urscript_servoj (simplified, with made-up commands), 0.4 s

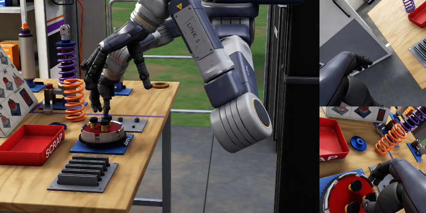R joints 25 71 -95 98 38 -107 119, 480 -127 111, 0 0 -100, 66 -75 0, 36, tips 15 21 124, 24 72 125, 7 73 125, -10 40 66, -21 39 59. L joints -86 -66 145 126 86 -112 16, 305 369 328, 0 0 -100, -100 0 0, 96, tips 15 12 123, 21 -106 124, 4 -106 125, -13 -107 122, -28 -104 102. Torso joints 561. Base. Camera 61 1433 603, 14 -95 -29, -99 -15 -1
right: servoj([0.4302, 1.2309, -1.6634, 1.7092, 0.6619, -1.8732, 2.0819])
right: rq_move(158)
right: set_thumb([0.015, 0.021, 0.124])
right: set_index([0.024, 0.072, 0.125])
right: set_middle([0.007, 0.073, 0.125])
right: set_ring([-0.010, 0.040, 0.066])
right: set_little([-0.021, 0.039, 0.059])
left: servoj([-1.4977, -1.1594, 2.5229, 2.2057, 1.4982, -1.9574, 0.2714])
left: rq_move(0)
left: set_thumb([0.015, 0.012, 0.123])
left: set_index([0.021, -0.106, 0.124])
left: set_middle([0.004, -0.106, 0.125])
left: set_ring([-0.013, -0.107, 0.122])
left: set_little([-0.028, -0.104, 0.102])
set_torso([0.561])
set_base([0.000, 0.000, 0.0000])

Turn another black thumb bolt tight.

right: servoj([0.5471, 1.2469, -1.7349, 1.8524, 0.6175, -1.7753, 1.9559])
right: rq_move(161)
right: set_thumb([0.015, 0.023, 0.124])
right: set_index([0.024, 0.071, 0.125])
right: set_middle([0.007, 0.071, 0.125])
left: servoj([-1.4989, -1.1606, 2.5228, 2.2046, 1.4978, -1.9573, 0.2718])
set_base([0.000, 0.000, 0.0002])
